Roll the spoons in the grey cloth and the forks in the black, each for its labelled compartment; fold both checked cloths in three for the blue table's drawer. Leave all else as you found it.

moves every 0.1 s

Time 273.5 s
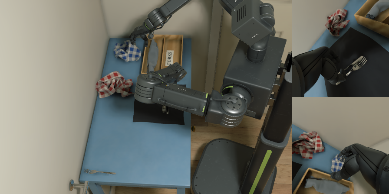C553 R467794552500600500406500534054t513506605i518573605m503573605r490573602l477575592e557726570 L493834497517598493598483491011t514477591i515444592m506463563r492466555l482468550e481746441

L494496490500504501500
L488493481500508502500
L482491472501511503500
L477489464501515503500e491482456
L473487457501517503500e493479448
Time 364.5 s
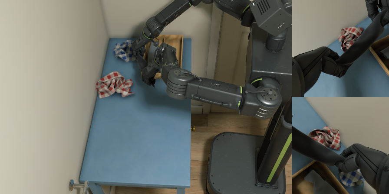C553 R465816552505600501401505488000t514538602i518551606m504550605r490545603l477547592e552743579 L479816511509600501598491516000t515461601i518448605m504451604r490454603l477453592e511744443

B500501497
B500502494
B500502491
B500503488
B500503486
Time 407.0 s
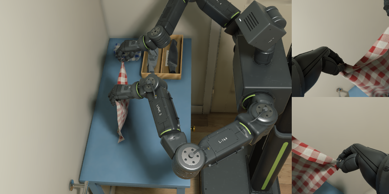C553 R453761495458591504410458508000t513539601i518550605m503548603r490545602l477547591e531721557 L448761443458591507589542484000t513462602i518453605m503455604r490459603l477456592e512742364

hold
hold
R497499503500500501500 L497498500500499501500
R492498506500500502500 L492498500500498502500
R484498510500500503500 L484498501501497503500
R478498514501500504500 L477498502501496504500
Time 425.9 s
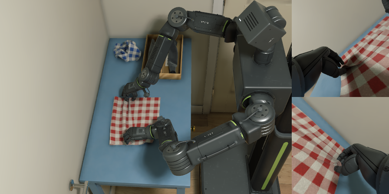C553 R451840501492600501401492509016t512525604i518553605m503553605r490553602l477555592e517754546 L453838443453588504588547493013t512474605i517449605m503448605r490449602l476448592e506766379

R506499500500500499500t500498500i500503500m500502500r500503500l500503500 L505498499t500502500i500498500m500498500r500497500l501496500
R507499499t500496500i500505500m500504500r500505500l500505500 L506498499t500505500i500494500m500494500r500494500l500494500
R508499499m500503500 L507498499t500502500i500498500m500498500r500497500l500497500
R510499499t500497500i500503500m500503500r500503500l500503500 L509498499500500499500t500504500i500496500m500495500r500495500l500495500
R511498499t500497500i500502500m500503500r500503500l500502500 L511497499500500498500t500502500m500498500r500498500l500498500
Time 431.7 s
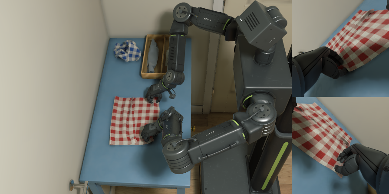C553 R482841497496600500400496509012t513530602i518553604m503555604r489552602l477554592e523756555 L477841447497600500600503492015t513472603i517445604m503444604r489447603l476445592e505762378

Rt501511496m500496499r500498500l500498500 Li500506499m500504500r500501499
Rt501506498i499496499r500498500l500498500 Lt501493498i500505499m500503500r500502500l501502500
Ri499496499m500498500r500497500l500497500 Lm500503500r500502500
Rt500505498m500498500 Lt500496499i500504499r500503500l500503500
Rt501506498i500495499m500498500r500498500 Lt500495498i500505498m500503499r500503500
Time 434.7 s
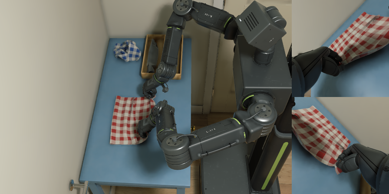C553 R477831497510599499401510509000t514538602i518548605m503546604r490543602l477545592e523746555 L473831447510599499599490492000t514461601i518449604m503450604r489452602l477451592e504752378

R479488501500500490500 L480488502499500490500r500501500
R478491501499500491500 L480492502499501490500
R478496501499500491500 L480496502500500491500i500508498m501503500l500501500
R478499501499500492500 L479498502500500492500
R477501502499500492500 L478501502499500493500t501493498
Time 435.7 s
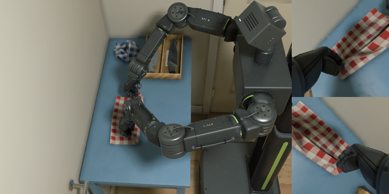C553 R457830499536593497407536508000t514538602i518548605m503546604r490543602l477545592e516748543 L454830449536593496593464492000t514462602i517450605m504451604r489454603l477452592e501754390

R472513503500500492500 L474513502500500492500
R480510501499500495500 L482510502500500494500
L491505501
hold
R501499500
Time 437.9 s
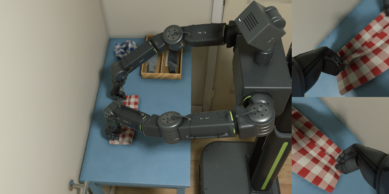C553 R442838500544590497411545508008t513530604i518550605m503551605r490550602l476551592e510762525 L440837450544590496589456492001t513464602i517450605m503450605r489452602l477450592e501765409

R503497500500500506500t500495501i500503501m500503501r500504500 L503497499500500505500t499511502i500499500m500497500
R503496499500500506500t500494500i500506500m500505500r500506500l501507500 L503497500500500506500t500513502i500493501m500493501r500492500l500492500
R503497500500500506500t500499500i500502500m500501500r500502500l500503500 L502497499501500506500t500505501i500497500m500497500r500496500l500496500
R502497500501500507500t500494500i500506500m500506500r500506500l500506500 L502497499501500508500t500507500i500493500m500494500r500493500l500493500
R502496500501500509500t500498500i500502500m500502500r500502500l500501500 L502497499501500509500t500502500i500498500m500499500r500498500l500498500
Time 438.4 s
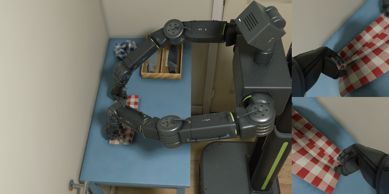C553 R442837500536593497407536508022t512522605i518557606m503557605r489557602l477559592e511758530 L440836450536593497593464492022t513478604i517443605m503443605r489443602l477441592e501762403

R503496499501500511500t500493500i500507500m500507500r500507500l500506500 L503497499501500511500t500506500i500493500m500494500r500494500l500494500e499491486
R504497499501500512500t500499500i500501500m500501500r500501500l500501500 L503497499501500512500t500502500i500498500m500498500r500498500l500498500
R504497500501500513500t500494500i500506500m500506500r500506500l500506500 L503497500502500513500t500507500i500493500m500493500r500493500l500493500
R504497500500500512500t500498500i500501500m500501500r500501500l500501500 L503498500502500512500t500502500i500499500m500498500r500498500l500498500
R503497500500500510500t500493500i500506500m500507500r500507500l500507500 L502498500501500510500t500507500i500494500m500493500r500494500l500494500
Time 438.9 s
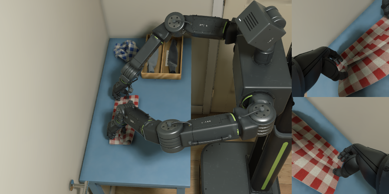C553 R443836500519598499402519508032t512517605i518562606m503562605r489562602l477564592e513753536 L440836450519598498598481491034t513484604i517437605m503437605r489437602l476435592e501758396

R503498499500500507500t500494500i500506500m500506500r500506500l500506500 L502498500501500507500i500495500r500495500l501495500
R502499499500500505500 Lt500505500
hold
L501499500500500501500
hold
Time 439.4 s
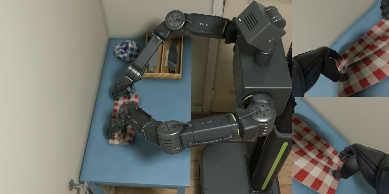C553 R443836500513599499401514508044t512512605i518568606m503568605r489568602l476570592e514752538 L440836450514599499599486491044t512489604i517432605m503433605r489432602l477430592e501757395

hold
hold
R502500500501500503500 L501500499500500503500
R502501500501500506500 L501501499501500507500e500499498
R503502500501500512500e504507509 L502502499501500512500
R504503500501500516500 L503503499501500516500
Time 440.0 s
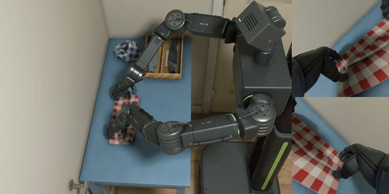C553 R443836500508600500401508509044t512512605i518568606m503568605r489568602l476570592e514752539 L439836450507600499599493491044t512489604i517432605m503433605r489432602l477430592e501756394

R504504500502500519500 L504504500502500519500
R504505499502500520500 L504505500502500520500
R504504499501500517500 L502504500502500517500
R502503499500500513500 L501503500502500513500
R499502500500500508500 L498502500501500508500
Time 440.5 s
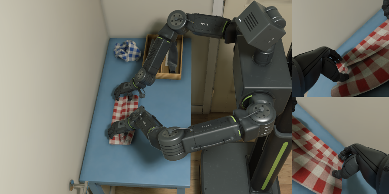C553 R443838500483598502402483509044t512511605i518568606m503568605r489568602l476570592e517758545 L439838450482598501598518491044t512489604i517432605m503433605r489432602l477430592e502760390

R496501500 L495501500e499503506
R491500501 L490500500
R487499501 L487499501
R484499501 L485499502
R483499501i500499500m500499500r500499500 L485499502t500499500i500501500r500501500l500501500
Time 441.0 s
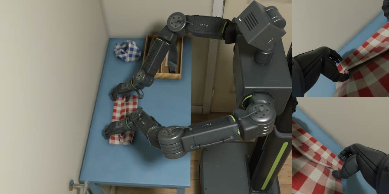C553 R439839500480598502402480509044t512511605i518568606m503568605r489568602l476570592e516759543 L435838451479598502597521492044t512489604i517432605m503433605r489432602l477430592e502761392

R483499501 L485499501
R484499501t500501500l500499500 L485499501m500501500
R485499502 L485499501
R485498501i500499500r500498500l500498500 L485499501m500500501r500502500l500502500
R485498501m500499500r500499500l500499500 L486498502t500499500i500501500m500501500r500501500l500501500
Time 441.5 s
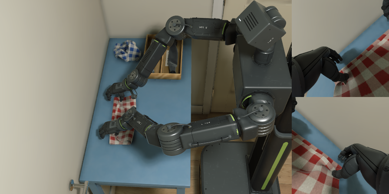C553 R431838501480598502402480509043t512512605i518567606m503567605r489567602l476568592e514760538 L428838451479598502597521492042t512488604i517433605m503433605r489433602l477431592e501763396

R486498501r500498500l500499500 L486498501r500502500l500502500
R489498501t501505500i500497500m500498500r500495500l500495500 L488498501t500495500i500503500r500505500l500505500
R491497501t500501500i500499500m500499500r500500499l501500500 L491497501t500499500i500501500r500501500l500501500
R494491501r500501500 L494491500r500499500l500499500e500503503
R496484500t500499500 L496484500
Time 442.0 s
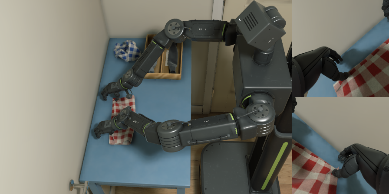C553 R426838501480598502402480508039t512514605i518565606m503565605r489565602l477567592e513761535 L423837452479598502597521491039t512486604i517435605m503434605r489435602l477434592e501764400

R498479501 L497479499
R499478500 L498479500
R500485500 L500485500
R500491500
hold
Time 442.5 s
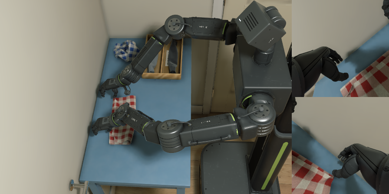C553 R425831502479598502403479509039t512513605i518565606m503565605r489566602l477568592e513756536 L422831452479598502597521492040t512487604i517435605m503434605r489434602l477433592e501761398

hold
hold
B499500500
B493500500
B481499500
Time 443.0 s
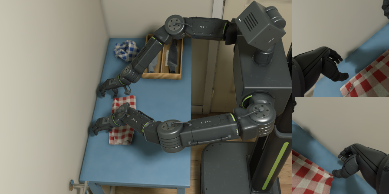C553 R426831502480598502402480509039t512513605i518565606m503565605r489566602l477568592e514756536 L423831452479598502597521492040t512487604i517435605m503434605r489434602l477433592e502761398

B467498499
B454498498
B444498498
L503498499 B437498498
B435497498
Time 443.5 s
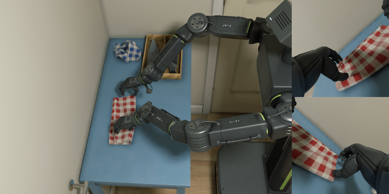C553 R454830502479598502403479509039t512513605i518565606m503565605r489566602l477568592e538756536 L450830452479598502597521491040t512487604i517435605m503434605r489434602l477433592e525760397

B436497498
B440497499
B446498499
B456498499
B469499499
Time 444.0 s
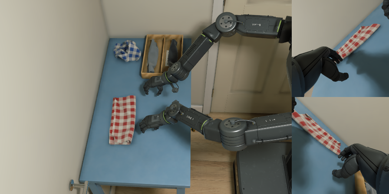C553 R482830501479598502403479510039t512513605i518565606m503565605r489566602l477568592e568756534 L478830451479598502597521491040t512487604i517435605m503434605r489434602l477433592e554761397

B484500499
hold
hold
hold
hold
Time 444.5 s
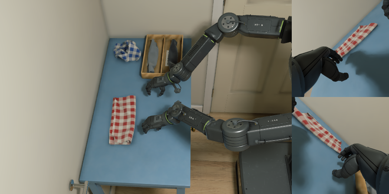C553 R483831501480598502403480510039t512513605i518565606m503565605r489566602l477568592e572757534 L479831451479598502597521490040t512487604i517435605m503434605r489434602l477433592e558761397

hold
hold
hold
L501500500l500499500
R501499500 L503498500499501500500
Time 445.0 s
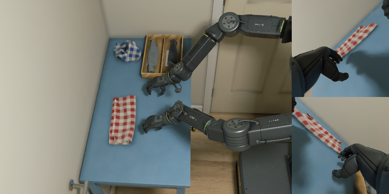C553 R483831501479598502403479510039t512513605i518565606m503565605r489566602l477568592e572756534 L479831451479598502597521490040t512487604i517435605m503434605r489434602l477432592e558761397

L506497500498503500500t500501500i500499500r500499500
L510496500496505499500
L514496500494508499500m500499500
L519495500492510499500
L522494500490512499500t500501500i500499500r500499500l500499500
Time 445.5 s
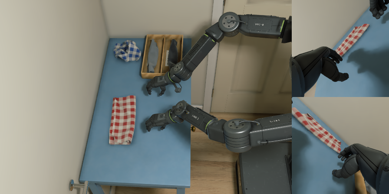C553 R483830501479598502403479510039t512513605i518565606m503565605r489566602l477568592e572756534 L484829452480598496596519479041t512487604i517434605m503433605r489433602l477432592e558758394

L526493500489514499500
L528494501488515499500l500499500
L529494501488516499500e500483493
L529495501488516499500t500501500i500499500m500499500r500499500l500499500e500483494
L529496501489515500500e501483495
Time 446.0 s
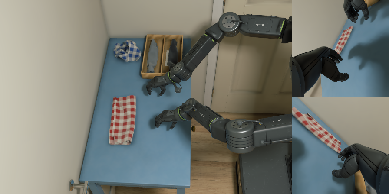C553 R483830501479598502403479510039t512513605i518565606m503565605r489566602l477568592e572756534 L495827452478596484589513456043t512488604i517433605m503433605r489432602l477431592e558751390

L529497501489514502500t500501500i500499500l500499500
L529498502490514503500
L529500503491514504500t500502500i500499500m500499500r500499500l500499500
L531501504491514505500
L532502504491513506500i500498500m500498500r500498500l500499500
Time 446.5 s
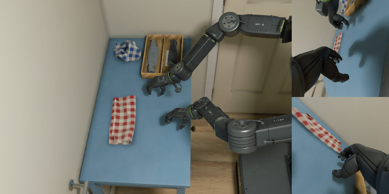C553 R483830501479598502403479510039t512513605i518565606m503565605r489566602l477568592e572756534 L507827453469592476577510437046t512490604i517432605m503432605r489431602l477429592e559747387

L534502505491513507500l500499500
L535503505491514507500t501501500l500499500
L536504506491514508500l500499500
L536505506491514508500t500502500i500499500m500499500r500499500l500499500e500510498
L535505507492514508500e499511502
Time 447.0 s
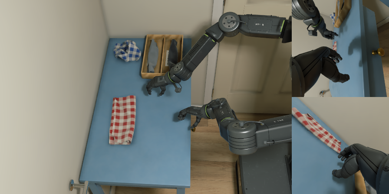C553 R483830501479598502403479510039t512513605i518565606m503565605r489566602l477568592e572756534 L521828455453584473562509422049t513491604i517430605m503430605r489430602l477427592e559748386

L533506508492514509500i500498500m500498500r500498500l500499500e499510505
L531506507492514509500t500501500i500499500m500499500e500514504
L529507507492513509500t500501500i500499500m500499500l500499500e500518502
L525507506493512508500i500499500m500499500e501519502
L521509506493512508500e501520501
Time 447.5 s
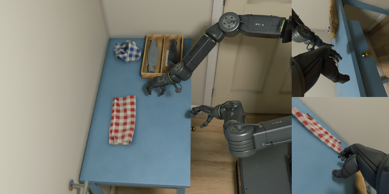C553 R484831501479598502403479510039t512513605i518565606m503565605r489566602l477568592e572756534 L533831458438574474545506411052t512493604i517428605m503428605r489428602l476426592e559755387

L517508507494513509500e502520499
L515511506494513509500t500501500r500499500e503523497
L514513506495513509500e505527495
L513516506495513509500l500499500e507531493
L513519506496513509500e508531492
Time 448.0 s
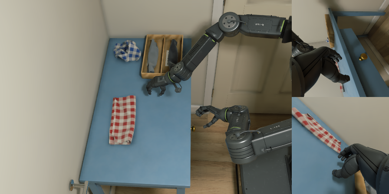C553 R483830501479598502403479510039t512513605i518565606m503565605r489566602l477568592e572756534 L538836461425563482526503404053t512493604i518428605m503428605r489427602l476425592e560765386

L512521506496513510500e510533493
L511523505497513510500e511532493
L510525505497512510500e513533493
L508526504498512509500e514532493
L507526504498511509500t500501500i500499500m500499500e515531493
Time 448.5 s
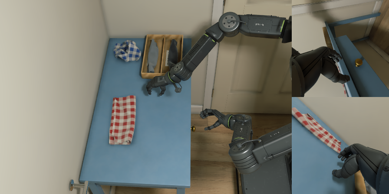C553 R483830501479598502403479510039t512513605i518565606m503565605r489566602l477568592e572756534 L542845464414551493508501400053t512494604i518428605m503428605r489427602l476425592e565778384

L506525504498511508500
L504525503499510508500
L501527503500509508500e512522501
L498529503500508508500e515526500
L495528502500507506500
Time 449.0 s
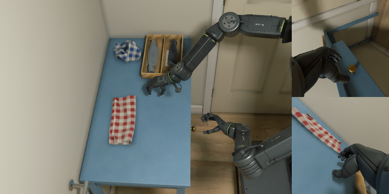C553 R483830501479598502403479510039t512513605i518565606m503565605r489566602l477568592e572756534 L542857466409541505495500400055t512494604i518427605m503427605r489427602l476425592e570789383

L495524501500505505500
L496515500
hold
L500501500
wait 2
L495501500t500497500i500501500m500501500r500501500l501501500
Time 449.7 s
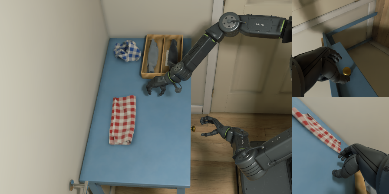C553 R483830501479598502403479510039t512513605i518565606m503565605r489566602l477568592e572756534 L540862466408538508492500400055t512494604i518427605m503427605r489427602l476425592e573794384

L489502500t501492500i500504500m500502500r500503500l501503500
L482503501t500499500i500501500m500501500
L480503501t500494500i500504500m500503500l500502500
L480502501t500501500i500501500
L483501501r500501500
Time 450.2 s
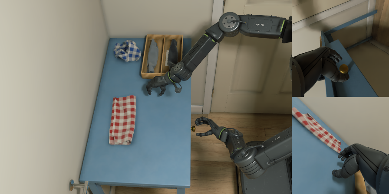C553 R483830501479598502403479510039t512513605i518565606m503565605r489566602l477568592e572756534 L533863466408538508492500400046t513489605i517431605m503430605r489430602l477428592e572793385

L485500501e496497507
L488500502t500499500l500501500
L490500501t499500500i500501500m500501500
L493500501t499500500
Lt500501500
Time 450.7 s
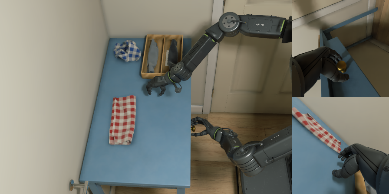C553 R483830501479598502403479510039t512513605i518565606m503565605r489566602l477568592e572756534 L528864467408538508492500400046t512490605i517431605m503431605r489431602l477430592e571793387

L499499500
hold
hold
Lt500499500i500501500m500501500r500504500l500504500
Lt500493500i500503500m500502500
Lt500498500i500502500r500502500l500501500
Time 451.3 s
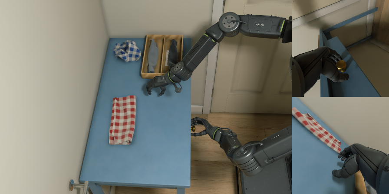C553 R483830501479598502403479510039t512513605i518565606m503565605r489566602l477568592e572756534 L527863467408538508492500400042t513487605i517433605m503433605r489434602l477433592e571793387

Lt500496500i500502500r500502500l500501500
Lt501488498i500507499m500505499r500501500
Lt500497500i500502500m500501500
Lt500492499i500505500m500503500r500504500l500504500
Lt499502501i500501501m500503501
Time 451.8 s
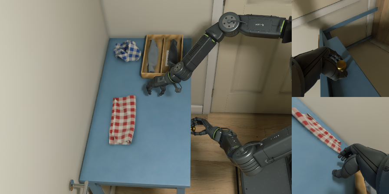C553 R483830501479598502403479510039t512513605i518565606m503565605r489566602l477568592e572756534 L527863467408538508492500400030t513480604i517438605m503436605r489436602l477435592e571793387

Lt500494499i500504500m500502500
Lt500503501i500501500m500501500
Lt500499500i500504500m500505500r500504500l500504500
Lt500497499i500504499m500502499r500504500
Lt500499500i500502500m500502500r500501500l500501500
Lt500498500i500502500m500501500r500504500l500503500
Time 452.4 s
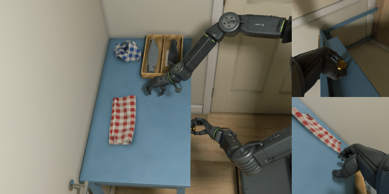C553 R483830501479598502403479510039t512513605i518565606m503565605r489566602l477568592e572756534 L527863467408538508492500400023t513477604i517443605m503440605r489442602l477440592e571793387

Lt501493499i500505499m500502500r500506500l500505500
Lt501485496i500510498m500505499l500506500
Lt502479492i500512496m500506498
Lt502482493i500512496
Lt502483494i499513496m500504499r500502500l500502500
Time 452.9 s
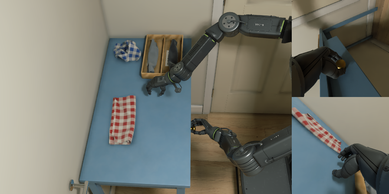C553 R483831501479598502403479510039t512513605i518565606m503565605r489566602l477568592e572756534 L527864467408538507492500400011t513470602i518447604m503446604r489447602l477446592e571792387

Li499512497m500503500r500502500l500502500
Lt502488496i499510498
Lt503486494i500511496
Lt503485494m500502499
Lt503483494i500514496m500504499r500502501l500502500
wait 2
L501499500500500500500t504481492i499513496
hold
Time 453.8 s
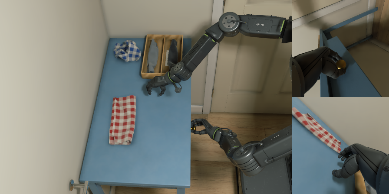C553 R483830501479598502403479510039t512513605i518565606m503565605r489566602l477568592e572756534 L527863467408537508491500400011t512472603i518448605m503449604r490450602l477449592e571793387

hold
L503499499
L505499499
L507499499t505480492
L509499499
L509499499
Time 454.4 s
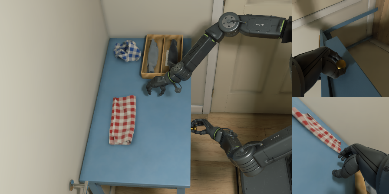C553 R483830501479598502403479510039t512513605i518565606m503565605r489566602l477568592e572756534 L528863467408537508491500400011t512472603i518447605m503449604r490450602l477449592e572793387

L508499499
L506499499
hold
Lt506480492r499500500
hold
hold
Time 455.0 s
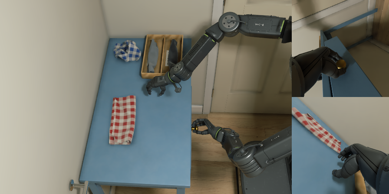C553 R483830501479598502403479510039t512513605i518565606m503565605r489566602l477568592e572756534 L530863467408537508491500400011t513472603i519447605m503449604r489451602l477449592e572793386

L505500499
L508500499
L513500498
L518500498
L524500497e503502497
